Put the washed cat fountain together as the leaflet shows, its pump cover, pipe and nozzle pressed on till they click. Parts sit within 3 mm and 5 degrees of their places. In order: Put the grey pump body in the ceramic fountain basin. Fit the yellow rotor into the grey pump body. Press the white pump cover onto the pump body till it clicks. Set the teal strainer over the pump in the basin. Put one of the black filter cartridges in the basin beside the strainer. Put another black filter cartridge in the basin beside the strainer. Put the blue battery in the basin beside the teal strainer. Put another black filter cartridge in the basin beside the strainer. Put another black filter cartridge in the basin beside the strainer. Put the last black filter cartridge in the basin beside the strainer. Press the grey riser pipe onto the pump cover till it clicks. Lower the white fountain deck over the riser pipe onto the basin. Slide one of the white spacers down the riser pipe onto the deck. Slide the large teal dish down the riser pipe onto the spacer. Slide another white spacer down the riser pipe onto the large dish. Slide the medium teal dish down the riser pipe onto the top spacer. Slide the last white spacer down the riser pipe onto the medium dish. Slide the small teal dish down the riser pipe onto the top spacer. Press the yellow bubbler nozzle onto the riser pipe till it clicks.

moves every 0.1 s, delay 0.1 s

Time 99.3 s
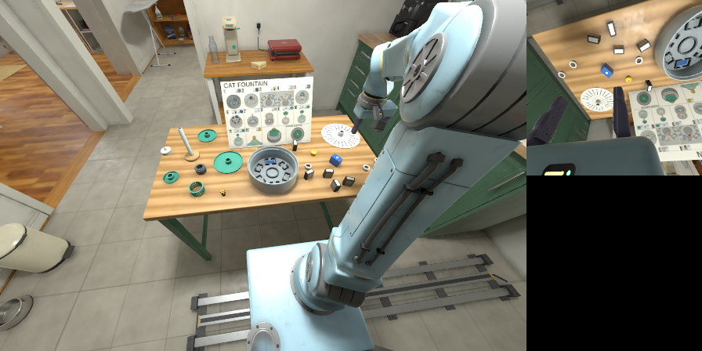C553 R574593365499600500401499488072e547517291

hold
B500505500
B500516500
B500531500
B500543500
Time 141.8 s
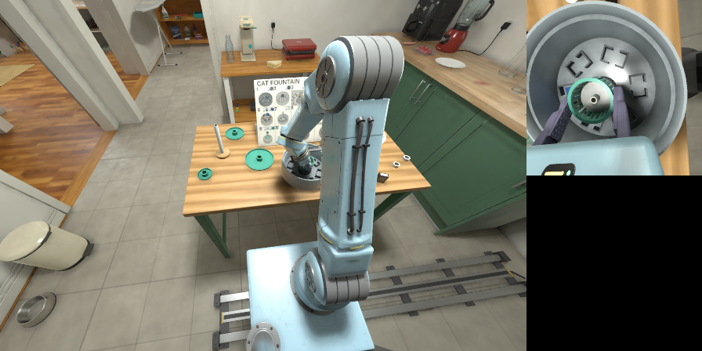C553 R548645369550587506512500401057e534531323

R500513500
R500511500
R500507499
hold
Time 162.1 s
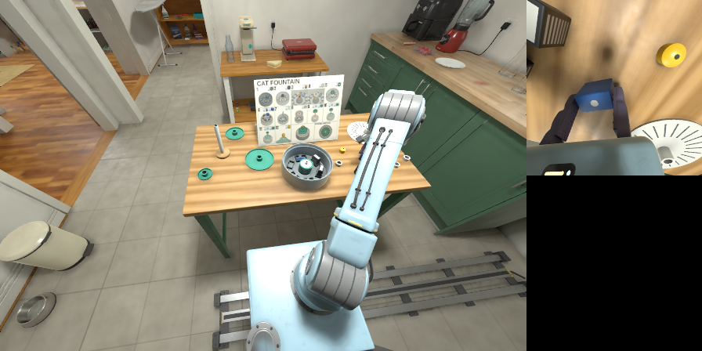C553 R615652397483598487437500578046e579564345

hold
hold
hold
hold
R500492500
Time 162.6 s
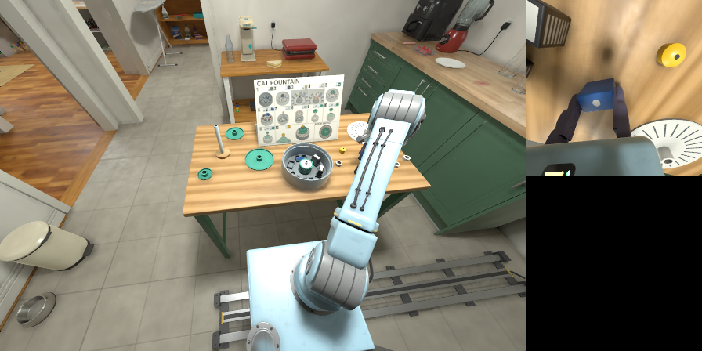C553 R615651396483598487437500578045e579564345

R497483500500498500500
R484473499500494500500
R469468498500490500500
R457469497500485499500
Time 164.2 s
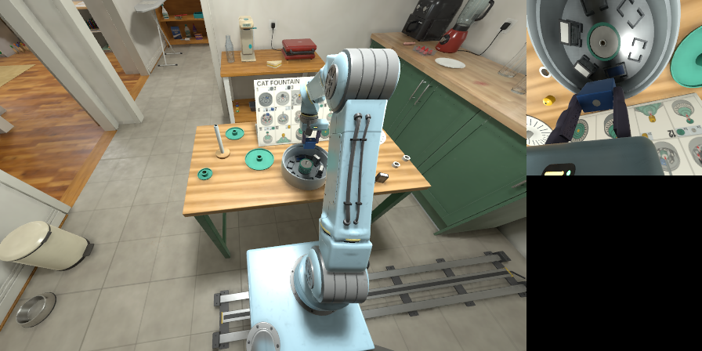C553 R540633392501598479400500492045e540539333

R492531499500497500500
R498523500
R500515500
hold
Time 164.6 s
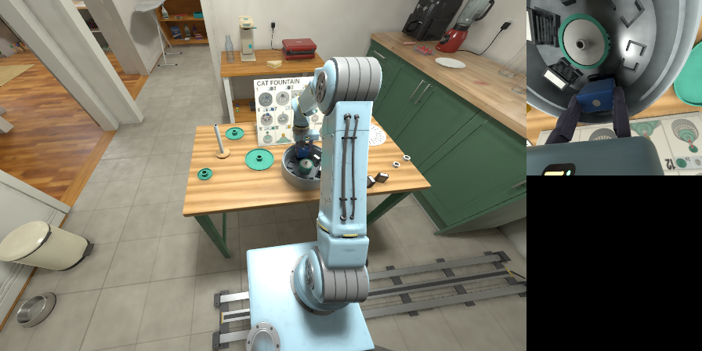C553 R538644391502598479401499490045e539543337

R500502500
R500500500
hold
hold
hold
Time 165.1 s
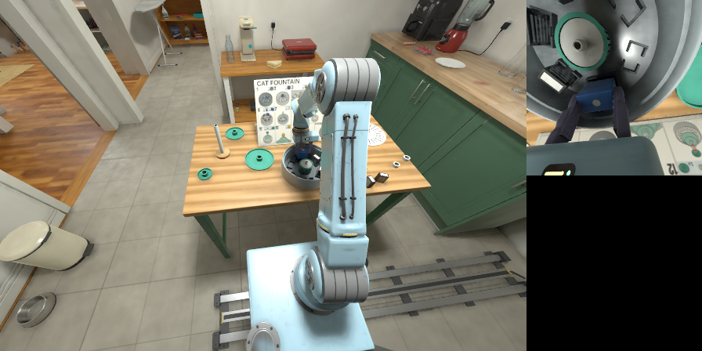C553 R538645391502598479401500490045e539543338

hold
R500501500
R500502500
R500503500500499500500
R500504500
R500505500
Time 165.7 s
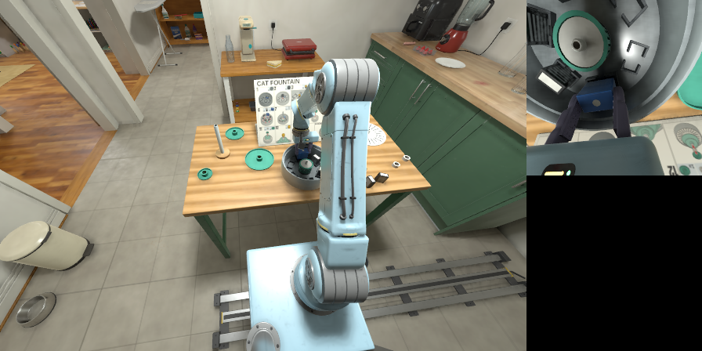C553 R538646391502598479401500489045e539544338

R500506500
R500508500
R500509500
R500506500
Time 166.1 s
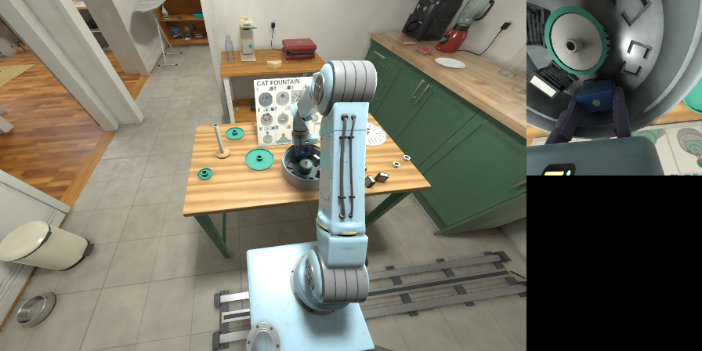C553 R538649391502598479401499489045e539545340

hold
hold
R500502500500500500510
R500502500500500500508
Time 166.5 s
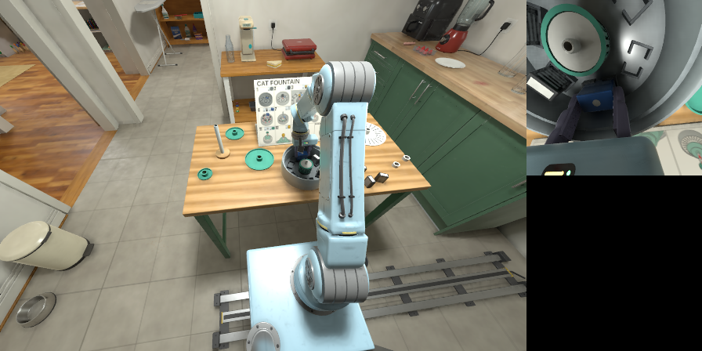C553 R538649391502598479401500489047e539545340

hold
hold
hold
hold
R499492500
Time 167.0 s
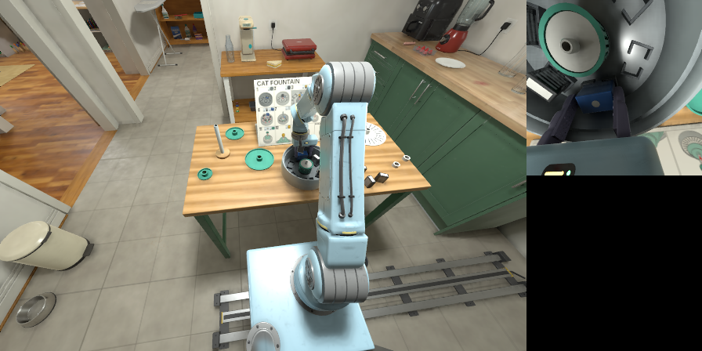C553 R538650391502598479401500489053e539545340

R498483500
R500472499
R505468498
R521472494498502500500
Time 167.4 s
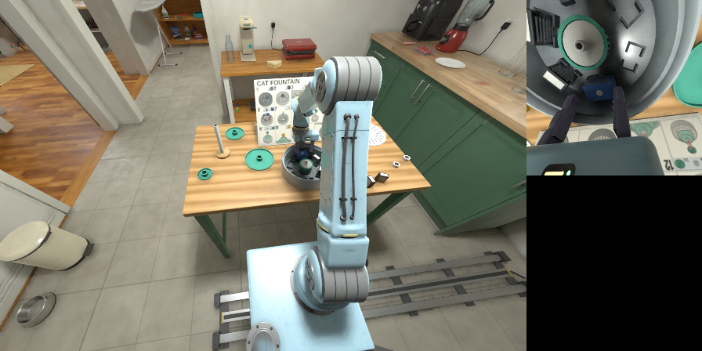C553 R539639391502598479401500489053e539540335

R537479489496504500494
R549489486494504500500
R556496483494504499500
R559501483494505499500
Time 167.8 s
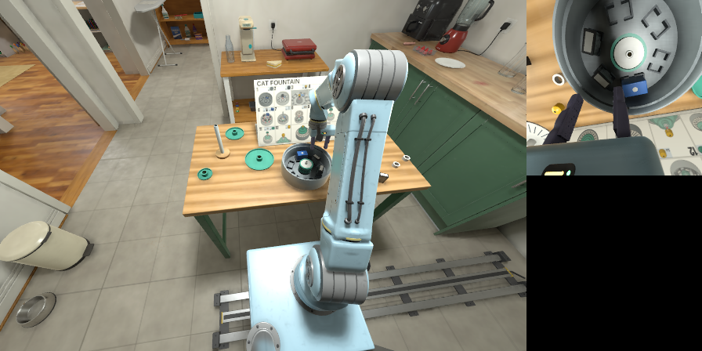C553 R562633384501596471400500496047e548538332

R560504481493505500500
R559506482493505500500
R557507483494505500500
R550506485495504500500
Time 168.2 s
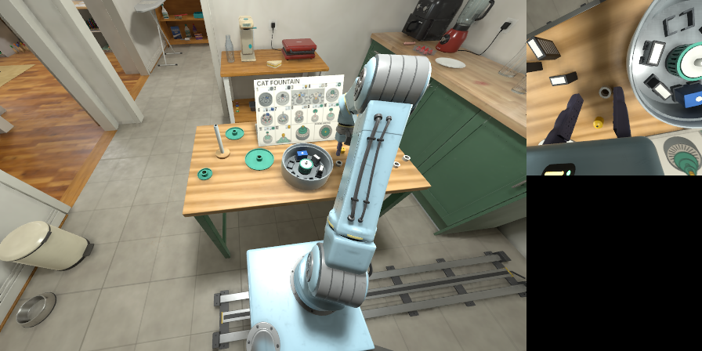C553 R588636376498592462400499503047e560541333

R544507487495503500500
R532509491497502500500
R521511494498502500500
R510512497
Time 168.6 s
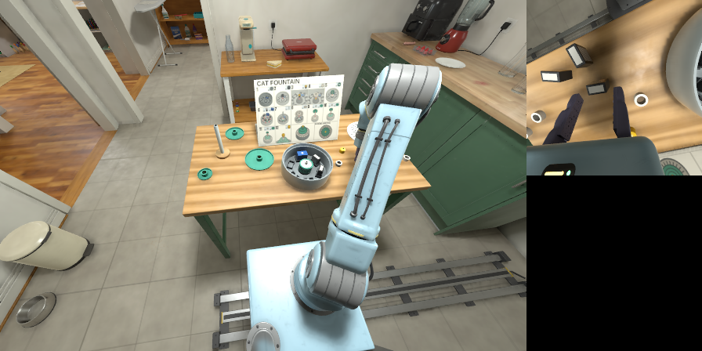C553 R600639373496591458400499507047e568546335

R503512499
R500507500
R500502500
hold
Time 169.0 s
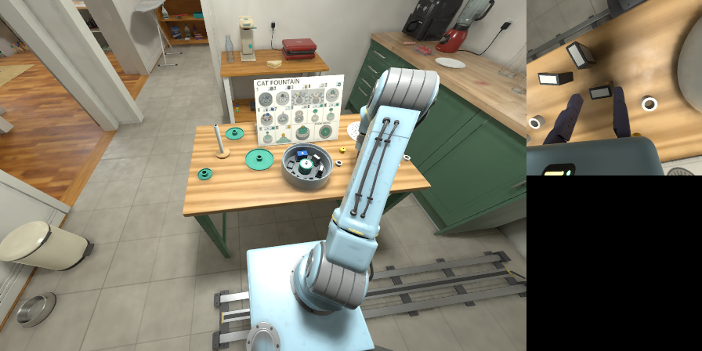C553 R600643372496591458400499507047e568547336

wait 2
R502508500
R504516500
R504519500499500499500
R502515500
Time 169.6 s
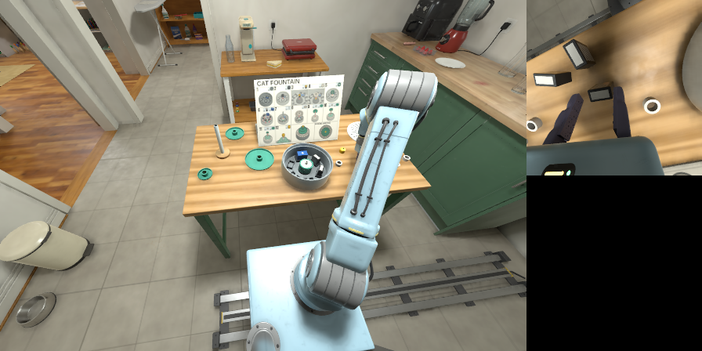C553 R602648372497590457400500507047e570550339

R501509500500500500500
hold
R500500500
hold
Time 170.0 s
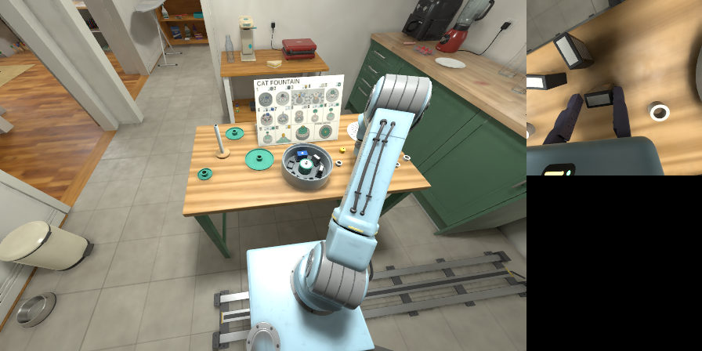C553 R602651372497590457400500507047e570551340

R500500500500500500479
hold
hold
hold
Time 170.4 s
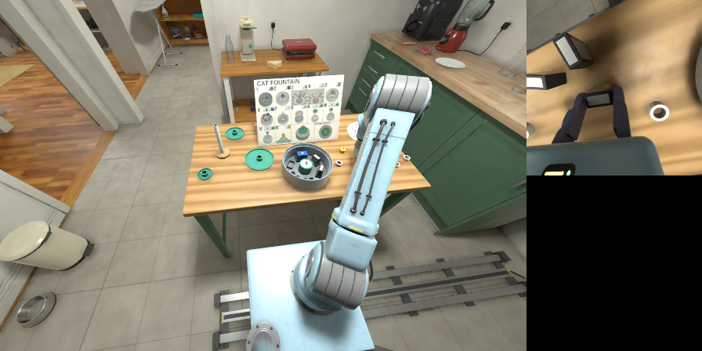C553 R602651372497590457400500507036e570551340

hold
hold
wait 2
R499490500
R495479499
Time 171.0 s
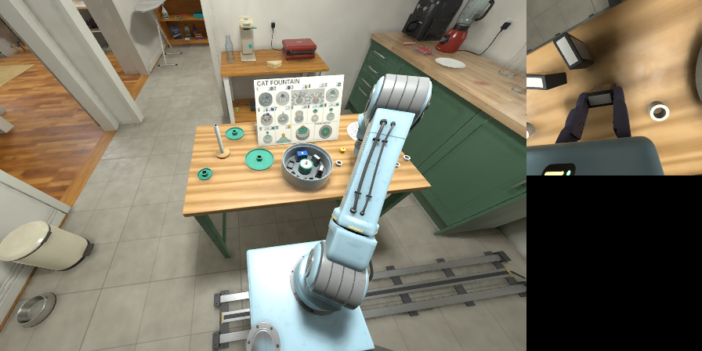C553 R602649372497590457400500507035e570551339

R482469496500498500500
R466464492500497500500
R453465489500496500500
R446470487500495500500
